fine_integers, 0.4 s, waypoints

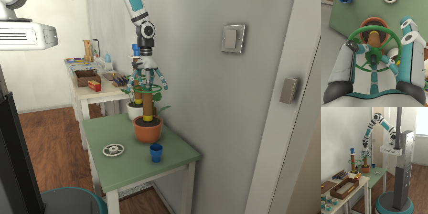R 536 41 279, 1 1 -100, 18 98 1, 38, tips 0 -27 146, 89 -29 145, 15 21 145, -17 22 146, -89 -29 145. Camera 289 -809 510, 33 87 -36, 94 -35 1
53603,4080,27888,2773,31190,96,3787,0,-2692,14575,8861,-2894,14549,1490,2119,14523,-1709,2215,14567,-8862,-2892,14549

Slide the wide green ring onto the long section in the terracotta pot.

53659,4124,27986,2772,31188,95,3952,0,-2709,14487,8851,-2898,14556,1602,2238,14540,-1714,2312,14567,-8851,-2898,14556
